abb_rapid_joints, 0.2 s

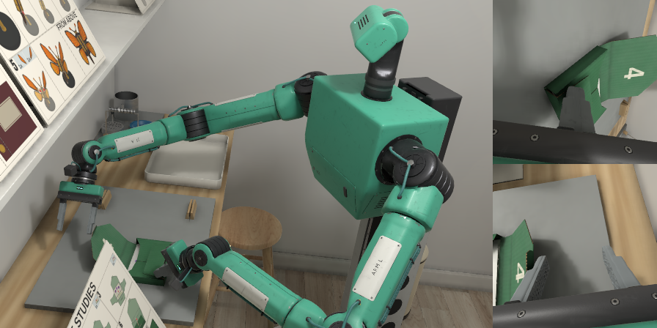R joints 60 34 -57 64 -91 62 -50, 783 -219 908, 29 56 -77, 91 -42 3, 68. L joints 43 26 -67 101 -140 48 102, 596 -40 855, 43 -61 -67, 39 -55 74, 0. Torso joints 676. Base. Camera 943 1089 1840, -39 -79 -48, -91 39 10
T_ROB_R: MoveAbsJ [59.6,33.9,-56.9,63.7,-91.0,62.4,-50.1], vmax, fine, tool0;
T_ROB_R: g_MoveTo 68.3;
T_ROB_L: MoveAbsJ [43.3,26.5,-67.0,100.9,-139.6,48.0,102.2], vmax, fine, tool0;
T_ROB_L: g_MoveTo 0.0;
Set_torso [676.5];
Set_base [0.0,0.0,0.0];

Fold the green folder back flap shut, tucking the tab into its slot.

T_ROB_R: MoveAbsJ [57.7,37.0,-58.1,73.2,-93.3,61.6,-41.9], vmax, fine, tool0;
T_ROB_L: MoveAbsJ [43.2,26.2,-67.3,100.2,-139.7,48.3,102.1], vmax, fine, tool0;
Set_base [0.1,0.0,0.0];
